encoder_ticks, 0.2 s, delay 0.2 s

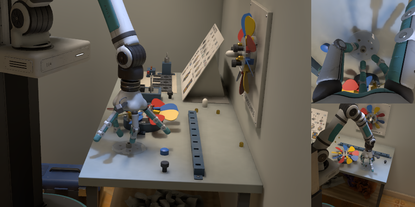R joints 13 34 117 0 30 -150, 509 -105 45, -1 0 -100, -72 69 0, 47, tips 0 -31 147, 113 -37 129, 19 26 147, -19 25 147, -113 -37 129. Torso joints 633. Camera 1183 -1358 614, -40 86 -31, 90 43 3
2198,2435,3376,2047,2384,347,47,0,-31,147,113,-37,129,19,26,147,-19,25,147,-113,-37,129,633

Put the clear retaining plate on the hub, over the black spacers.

2199,2470,3372,2043,2349,362,32,0,-23,147,112,-37,130,14,19,147,-14,19,147,-114,-37,128,633
